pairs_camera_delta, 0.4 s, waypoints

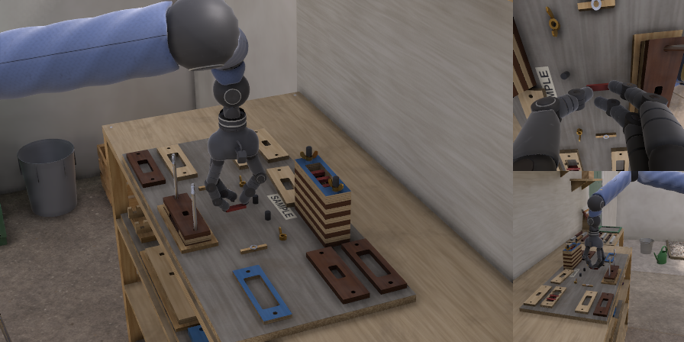R -48 58 1919, 2 87 50, -98 12 -17, 13, tips 0 -21 176, 15 26 179, -15 3 175. Base. Camera 1025, -3 -88 -47

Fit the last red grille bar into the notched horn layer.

position x=+7 y=-78 z=+130 rotation rx=+6.9 ry=-2.6 rz=+5.6 grip=-13 thumb thumb_x=+0 thumb_y=+9 thumb_z=-3 index index_x=+0 index_y=-11 index_z=-3 middle middle_x=+0 middle_y=+0 middle_z=+0 | base forward=+0 left=+0 turn_left=+0.0
